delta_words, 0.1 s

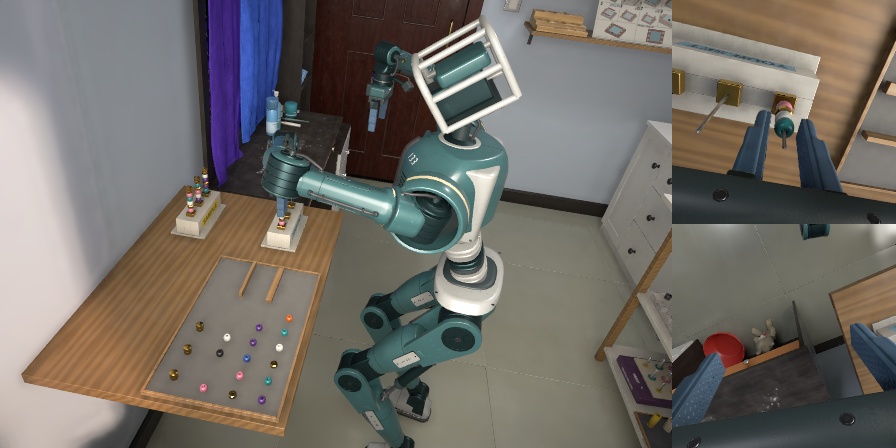R 187 583 1435, 0 100 0, -34 0 -94, 110. L -80 764 1156, 1 100 -1, -16 -1 -99, 24. Base. Camera 883, 6 57 82, 100 -10 0

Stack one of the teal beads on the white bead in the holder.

R right 0 L right 0 open 4
